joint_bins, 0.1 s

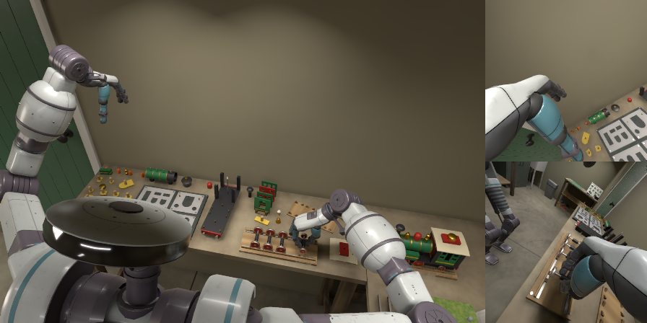R joints 74 70 -51 104 110 -75 -66, 604 -357 57, -1 -1 -100, 0 100 -1, 9, tips 21 42 153, 34 72 154, 9 72 154. L joints 105 52 -30 99 64 -109 27, 728 394 476, 0 0 -100, -100 0 0, 119, tips 22 14 152, 33 -129 154, 9 -130 154. Torso joints 441. Base. Camera -212 -284 1115, 75 15 -64, 21 -98 1

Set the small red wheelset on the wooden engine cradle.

127 129 128 129 127 131 129 0 128 128 128 128 128 128 128 128 128 128 128 128 128 128 128 128 255 128 128 128 128 128 128 128 128 128 128 128 128 128
